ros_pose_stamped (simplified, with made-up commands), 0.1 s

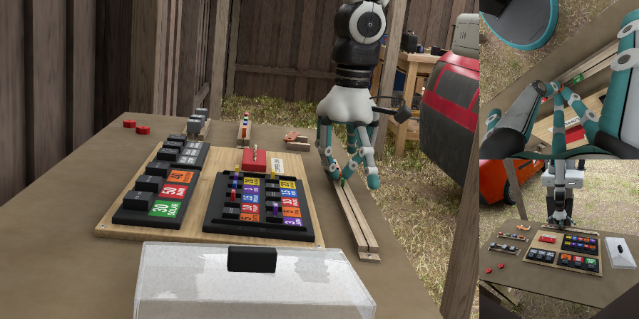R 391 81 890, 0 0 -100, 100 -4 0, 5, tips 0 -10 147, 112 -36 129, 6 8 148, -7 9 148, -112 -37 129. Base. Camera 592 1028 1153, -3 -96 -26, -100 0 8
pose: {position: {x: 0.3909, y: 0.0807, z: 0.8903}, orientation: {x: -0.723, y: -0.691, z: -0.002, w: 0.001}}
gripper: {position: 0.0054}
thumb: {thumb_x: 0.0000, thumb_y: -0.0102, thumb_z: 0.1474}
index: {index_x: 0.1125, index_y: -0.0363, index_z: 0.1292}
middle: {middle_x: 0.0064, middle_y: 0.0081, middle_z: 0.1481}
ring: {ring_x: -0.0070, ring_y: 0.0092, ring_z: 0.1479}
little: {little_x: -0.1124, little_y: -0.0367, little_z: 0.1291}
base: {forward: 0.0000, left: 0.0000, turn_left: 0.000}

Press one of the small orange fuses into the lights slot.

pose: {position: {x: 0.3903, y: 0.0803, z: 0.8905}, orientation: {x: -0.723, y: -0.691, z: -0.002, w: 0.001}}
gripper: {position: 0.0000}
thumb: {thumb_x: 0.0000, thumb_y: -0.0052, thumb_z: 0.1434}
index: {index_x: 0.1115, index_y: -0.0363, index_z: 0.1303}
middle: {middle_x: 0.0024, middle_y: 0.0041, middle_z: 0.1441}
ring: {ring_x: -0.0030, ring_y: 0.0042, ring_z: 0.1439}
little: {little_x: -0.1114, little_y: -0.0357, little_z: 0.1311}
